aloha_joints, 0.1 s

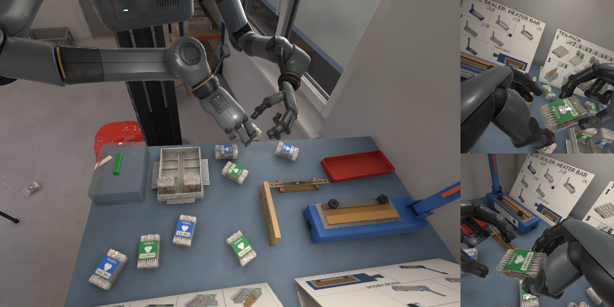R joints 61 47 -77 116 29 -59 104, 552 52 195, 1 41 -91, 100 1 1, 43, tips 17 17 124, 26 76 125, 6 76 125, -13 42 57. L joints 3 27 -7 117 62 -57 36, 555 130 186, -2 -83 -55, -100 2 0, 62, tips 17 -8 124, 27 -85 125, 6 -86 125, -13 -40 66. Torso joints 775. Camera 869 -224 617, -49 39 -78, 53 84 8
[0.045, 0.474, -0.116, 2.035, 1.077, -0.989, 0.621, 0.64, 0.017, -0.008, 0.124, 0.027, -0.085, 0.125, 0.006, -0.086, 0.125, -0.013, -0.040, 0.066, 1.065, 0.823, -1.348, 2.031, 0.499, -1.030, 1.813, 0.45, 0.017, 0.017, 0.124, 0.026, 0.076, 0.125, 0.006, 0.076, 0.125, -0.013, 0.042, 0.057, 0.775]

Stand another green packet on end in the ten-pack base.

[0.099, 0.544, -0.078, 1.983, 1.199, -1.059, 0.527, 0.61, 0.017, -0.009, 0.124, 0.027, -0.084, 0.125, 0.006, -0.085, 0.125, -0.013, -0.040, 0.066, 1.061, 0.863, -1.345, 2.055, 0.509, -1.016, 1.781, 0.30, 0.018, 0.033, 0.121, 0.025, 0.068, 0.123, 0.006, 0.067, 0.122, -0.013, 0.041, 0.058, 0.775]
